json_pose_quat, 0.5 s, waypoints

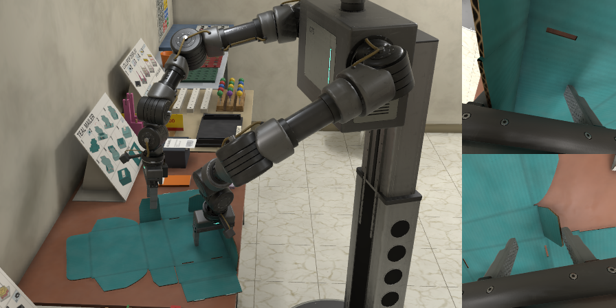R 596 -140 83, 10 8 -99, 3 -100 -8, 70. L 440 17 17, 2 -34 -94, 100 6 -1, 85. Camera 680 1389 1006, -19 -87 -45, -98 22 -1
{"right": {"position": [0.596, -0.140, 0.083], "rotation": [0.039, -0.998, -0.011, -0.053], "gripper": 0.070}, "left": {"position": [0.440, 0.017, 0.017], "rotation": [0.125, 0.674, 0.718, -0.122], "gripper": 0.085}}

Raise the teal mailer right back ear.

{"right": {"position": [0.596, -0.078, 0.074], "rotation": [0.162, -0.986, -0.005, -0.044], "gripper": 0.053}, "left": {"position": [0.438, 0.017, 0.008], "rotation": [0.111, 0.674, 0.718, -0.136]}}
